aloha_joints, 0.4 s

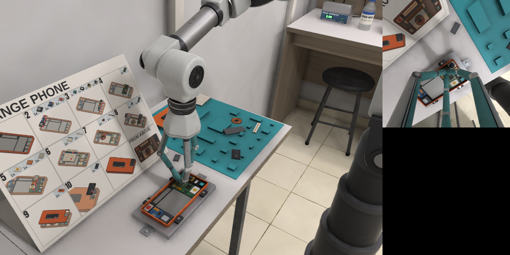R joints 81 2 -108 84 -99 71 63, 404 150 38, 1 0 -100, -93 -36 -1, 0, tips 0 -6 201, 5 3 201, -6 3 201. Torso joints 435. Base. Camera 50 680 626, 43 -70 -56, -84 -54 3
[1.407, 0.038, -1.880, 1.461, -1.725, 1.243, 1.105, 0.00, 0.000, -0.006, 0.201, 0.005, 0.003, 0.201, -0.006, 0.003, 0.201, 0.435, 0.000, 0.000, 0.000]

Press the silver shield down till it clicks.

[1.367, 0.026, -1.898, 1.415, -1.745, 1.215, 1.084, 0.00, 0.000, 0.003, 0.197, -0.005, -0.003, 0.196, 0.004, -0.002, 0.196, 0.435, 0.000, 0.000, 0.000]
